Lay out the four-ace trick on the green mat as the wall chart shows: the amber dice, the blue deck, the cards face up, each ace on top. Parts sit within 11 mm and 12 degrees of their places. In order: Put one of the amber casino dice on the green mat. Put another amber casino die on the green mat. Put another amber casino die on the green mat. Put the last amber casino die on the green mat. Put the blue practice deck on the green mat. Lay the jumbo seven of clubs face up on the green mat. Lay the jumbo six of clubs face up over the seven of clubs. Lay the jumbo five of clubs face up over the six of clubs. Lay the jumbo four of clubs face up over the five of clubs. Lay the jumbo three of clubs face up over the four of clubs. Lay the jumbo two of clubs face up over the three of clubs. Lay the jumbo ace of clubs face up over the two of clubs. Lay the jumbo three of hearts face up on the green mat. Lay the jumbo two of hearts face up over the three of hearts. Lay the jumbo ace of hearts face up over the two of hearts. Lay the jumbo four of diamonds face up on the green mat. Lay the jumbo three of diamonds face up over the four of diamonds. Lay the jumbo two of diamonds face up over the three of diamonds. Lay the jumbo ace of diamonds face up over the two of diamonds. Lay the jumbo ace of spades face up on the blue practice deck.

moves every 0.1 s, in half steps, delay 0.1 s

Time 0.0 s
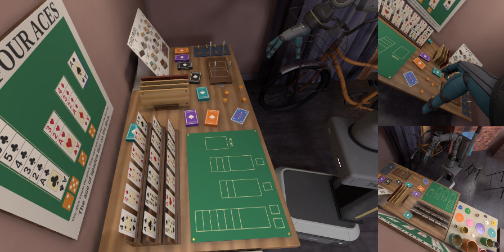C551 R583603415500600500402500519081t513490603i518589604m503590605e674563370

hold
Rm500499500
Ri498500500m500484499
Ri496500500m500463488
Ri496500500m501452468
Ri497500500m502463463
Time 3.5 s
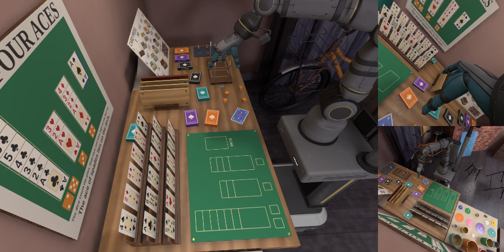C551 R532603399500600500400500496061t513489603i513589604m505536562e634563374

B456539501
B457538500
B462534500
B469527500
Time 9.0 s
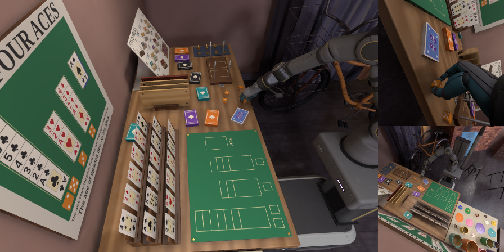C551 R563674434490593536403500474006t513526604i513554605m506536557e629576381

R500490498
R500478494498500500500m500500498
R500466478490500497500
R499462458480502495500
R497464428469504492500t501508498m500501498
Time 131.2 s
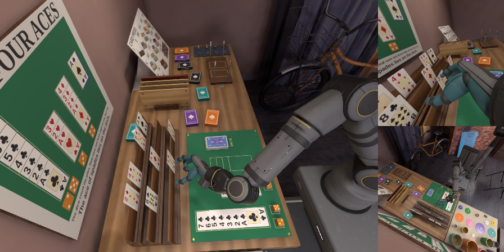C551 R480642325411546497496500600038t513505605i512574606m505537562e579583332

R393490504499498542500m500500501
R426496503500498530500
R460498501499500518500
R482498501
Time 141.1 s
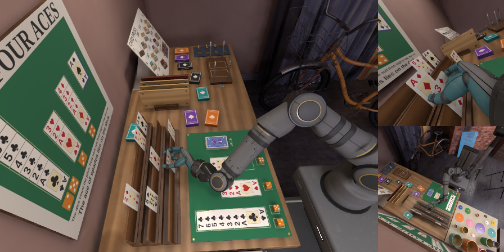C551 R473657344402521496496500600028t513511605i512567606m505536559e573599346

R508458503501500492500
R524446504499500482500
R552454504500500466500e560424496
R578476504501500454500e571418491
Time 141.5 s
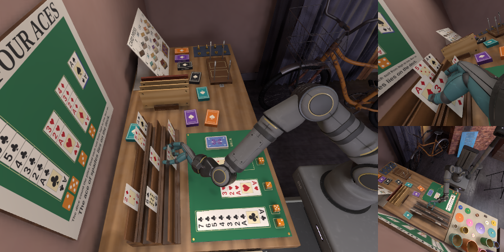C551 R477649344405530496496500600028t513511605i512567606m505536558e580589345

R596506505502500444500e573424483
R604526505502500438500e566434477
R606540506503500436500e558446474
R606544506503500434500e550456474
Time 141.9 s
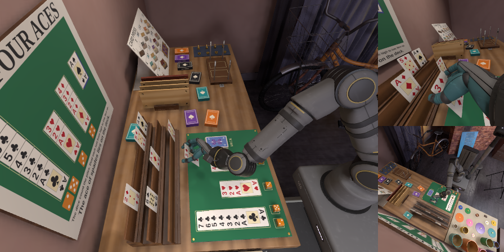C551 R496653345422562497496500600028t513511605i512567606m505536558e592577342

R604546505503500434500e544466477
R602546505503500436500e535476482
R596546507502500440500
R586546506502500446500
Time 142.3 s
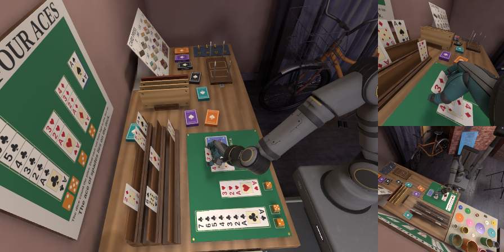C551 R516662346451587498496500600028t513511605i512567606m505536558e599572338

R564544505501500460500
R540542503500500476500
R520534501501500488500
R508524501t499503500
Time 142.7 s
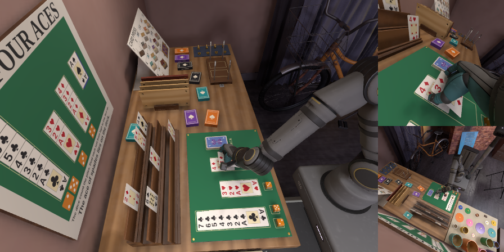C551 R525670347468595499496500600028t513511605i512567606m505536558e598573339

R502512500t500501500i500499500
Rt500499500i500501500
Rt500499500i500502500
Rt500498500i500502500
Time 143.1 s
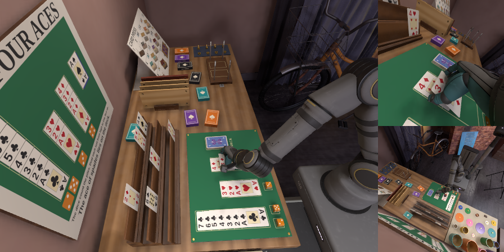C551 R526672347469595499496500600031t512509605i512568606m505536558e597573340

Rt500497500i500502500
Rt500494500i500507500m500500501
Rt500491500i500509500m500500503
Rt500494500i500507500
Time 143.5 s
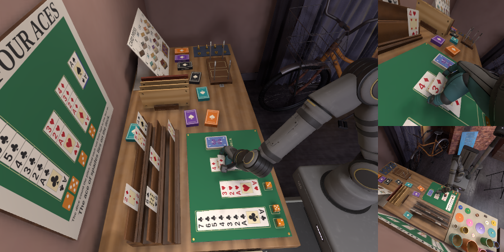C551 R526672347469595499496500600039t512504605i512575606m505536559e597573340

Rt501497500m500500503
hold
hold
R496490500500500502500m500500501
R488478493500500506500
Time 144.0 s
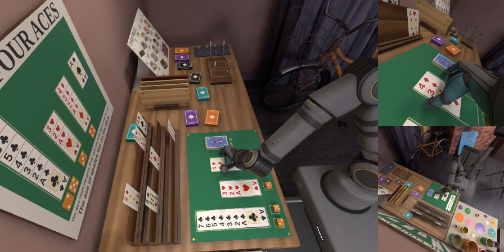C551 R526671347469595499496500600044t513501605i512578606m505536562e597573340

R469460480499500516500
R448446466498500526500t500502500i501499500
R423436450497500538500
R406432437497500548500t500504500i501497500m500500498e479506488
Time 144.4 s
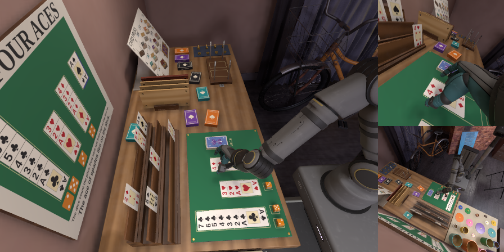C551 R517662341455589498496500600042t513502605i513577606m505536562e598571336

R397432430498500554500t499500500i500501500m500501500e466514494
R395432430498500556500t500503500i500497500m500500499e454522495
R393436430498500556500t500499500i500501500m500500501
R391442428498500556500t500503500i500496500m500499500
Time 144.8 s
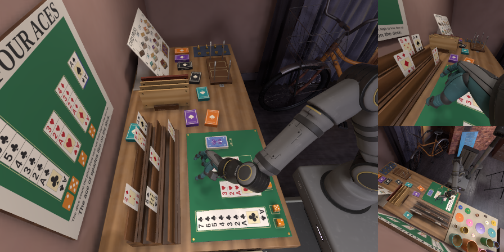C551 R497649329428569497496500600039t513504605i513575606m505537561e590575335

R385454428498498556500t500499500i500501500m500500501
R381466425498498556500
R383478429498500554500
R389488432498500552500
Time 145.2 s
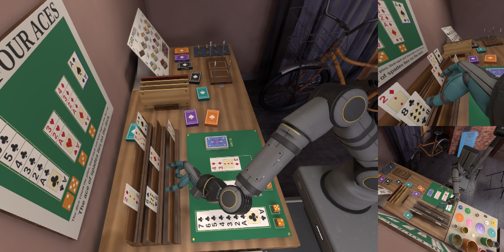C551 R475641315409541496496500600040t513504605i513576606m505537562e575586330

R412494448499500540500
R438498463500498528500
R469498482499498516500
R486498493
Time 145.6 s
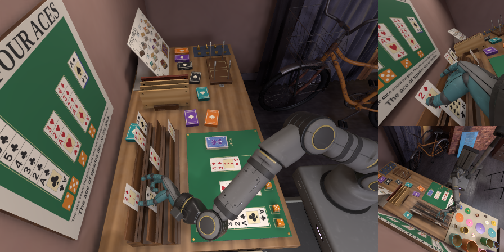C551 R461640307403522496496500600040t513503605i513576606m505537562e566597323

R496498500500500504500
hold
hold
R478510500
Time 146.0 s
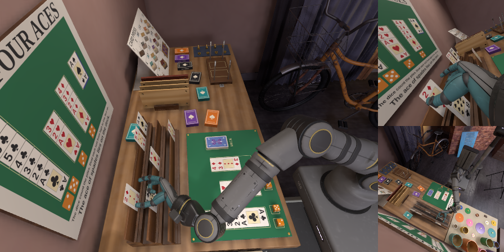C551 R461639307402520496496500600040t513503605i513576606m505537562e566598322

R458518499
R448520498
R452514499t500501500i500499500
R462508501t500507500i500493500
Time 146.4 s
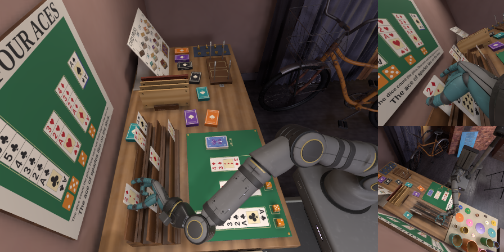C551 R453642306402521496496500600040t513503605i513576606m505537562e562605319

R472506502t500511500i500489500
R478502500t500499500i500501500
R482502501t500502500i500499500m500500499
Rm500500497
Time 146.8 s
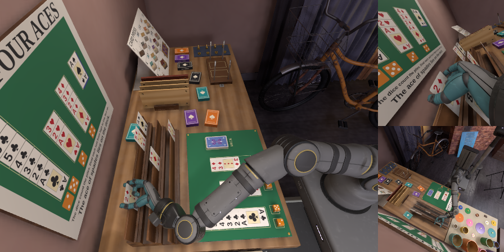C551 R448643306402521496496500600034t513508605i513572606m505537562e561610316

R496500500i500497500
Rt500503500i500497500m500500497
Rt500503500i500496500m500500498
Rt500503500m500500498
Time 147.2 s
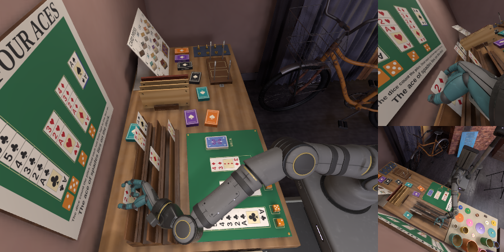C551 R447644306402521496496500600030t513510605i513568606m505537558e560611316

Rt500504499
Ri500497499
R500496502t500504500
R498484502i500496500
R494464502t500504500i500496500
R492428499500500496500
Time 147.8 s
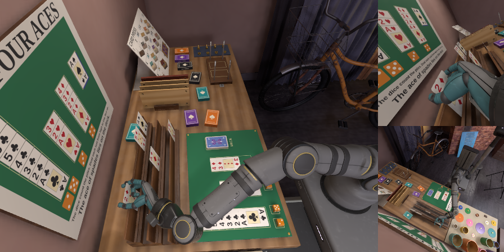C551 R447642306402521496496500600028t513512605i513567605m505537557e561610316

R492398501501500490500
R498378504501500482500
R509378509502500476500
R543408521500500470500e531434536
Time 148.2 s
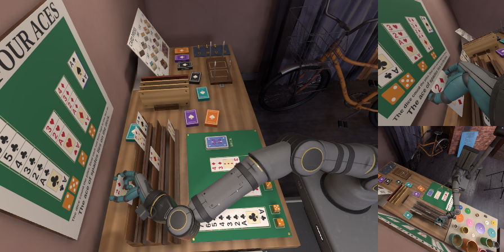C551 R446624306404528496496500600027t513512604i513567605m505537557e563602315

R576452536500500468500
R603500547500500466500
R614536554503498464500
R618562559503500462500
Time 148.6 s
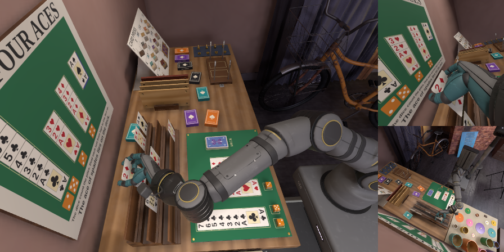C551 R460617312411546496496500600027t513512604i513567605m505537557e574587327

R616574558503500462500
R614580558501502462500
R614582558501502462500
R614582560501502462500e562468527
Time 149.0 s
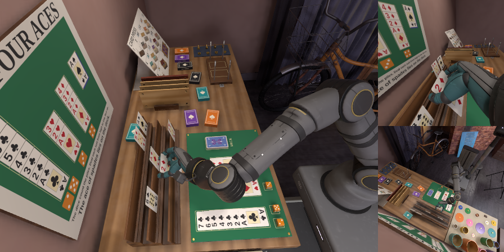C551 R482631323424565497495500600027t513512604i513567605m505537557e587577335

R614582560501502460500
R612582560501502460500
R612582558501500462500
R612584558501500462500
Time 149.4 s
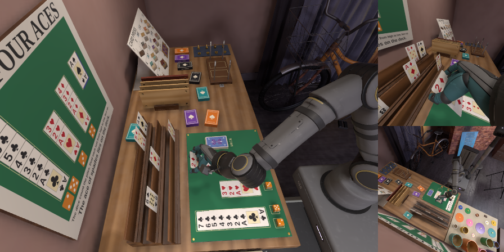C551 R503646333441581498495500600027t513512604i513567605m505537557e598572337

R612582558501502462500
R604580554501502464500e527492510
R593574547500502468500e517500515
R570566535502500476500e503506520
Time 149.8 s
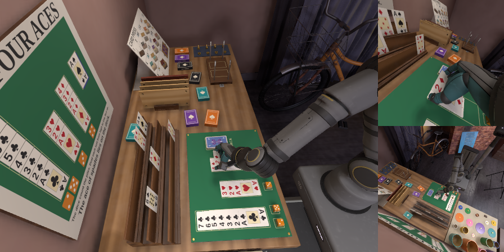C551 R523661343461592498496500600027t513512604i513567605m505537557e603570338

R543554521501500486500e490512521
R519540509
R508526505t500503500i500498500
R502512500500500498500t500501500i500499500
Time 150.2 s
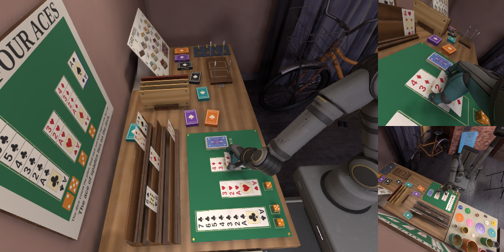C551 R531671347468595498496500600027t513512604i513567605m505537557e602572342

Rt500499500i500501500
Rt500498500i500501500
Rt500498500i500502500
Rt500498500i500502500
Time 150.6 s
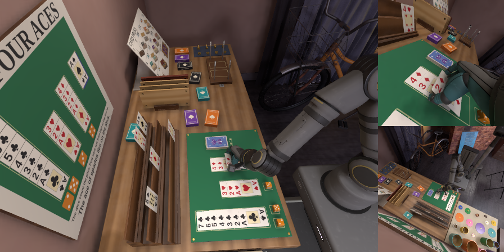C551 R532672347469595499496500600030t512510604i513568605m505537557e601572342

Rt500494500i500506500m500500501
Rt500491500i500509500m500500503
Ri500507500m500500504
hold
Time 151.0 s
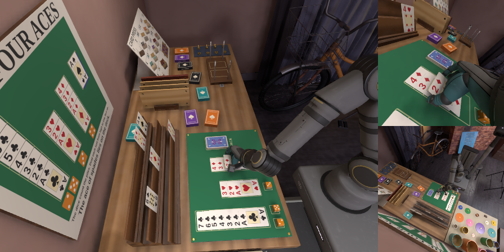C551 R532672347469595499496500600040t512504604i513575605m505537559e601572342

Rm500500502
hold
Rm500500501
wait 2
R496490502500500502500
R486476501499500508500
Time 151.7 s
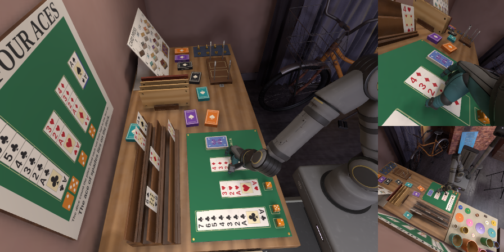C551 R532672347469595499496500600044t512501604i513577605m505537562e601572342

R462458499498500522500
R436446497499500536500t500502500i500498500
R412442496499500548500t500505501i500495501m500500499
R398442493498500556500t500502500i500499500m500500501e481512511
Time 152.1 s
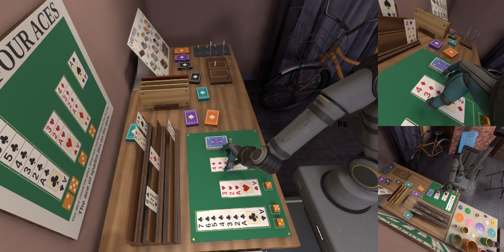C551 R523664347455589498496500600043t512501604i513576605m505537562e603571339

R390442494496500562500m500500501e470522524
R386442494497500564500m500500501e460532529
R384446494497500564500e448542530
R384450494497500564500e438552530
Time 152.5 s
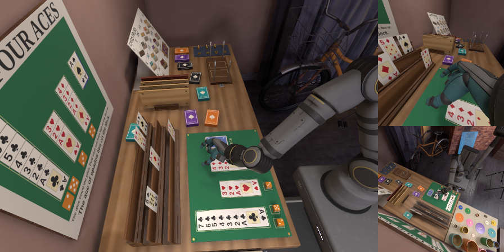C551 R502652346425566497496500600041t512503604i513576605m505537563e596576344

R382466496497500564500e426568531
R384482496498500562500e416584524
R404500495498500550500
R430508495499500538500
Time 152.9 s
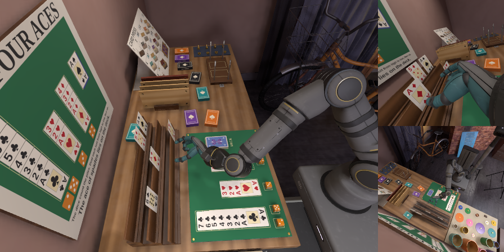C551 R480645345406533496496500600041t512503604i513576605m505537563e582589348

R462508497500500522500
R484506499
hold
R500500500500498502500
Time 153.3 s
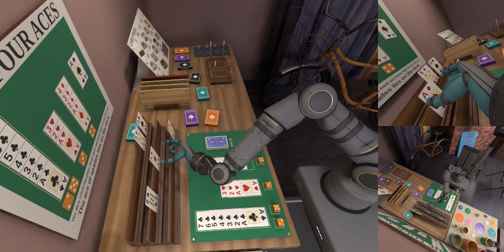C551 R473646344402521496496500600041t512503604i513576605m505537563e578594348

hold
hold
hold
R478510498
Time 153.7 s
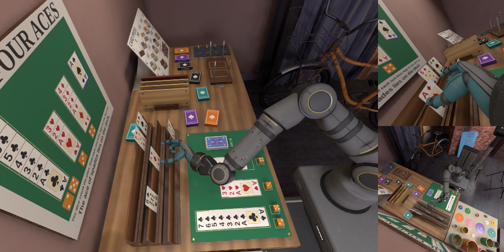C551 R473646344402520496495500600041t512503604i513576605m505537563e578594348

R456518497
R446520496
R452514499t500503500i500497500
R462508499t500509500i500491500
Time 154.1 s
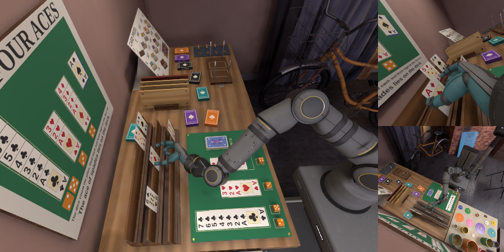C551 R466649344402520496496500600041t512503604i513576605m505537563e573600346

R470506498t500503500i500497500m500500499
R478504498t500505500i500496500m500500498
R482504501t500504500i500496500m500500497
hold
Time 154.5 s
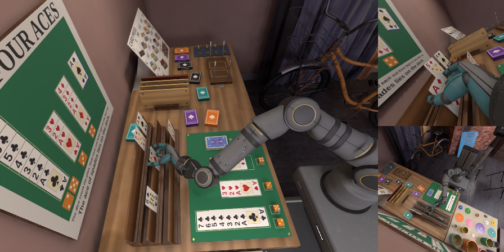C551 R460650343402520496495500600033t512509604i513570605m505537562e570604344

R494500500t500501500i500498500m500500501
Rt500501500i500498500
Rt500503500i500496500m500500501
Rm500500498
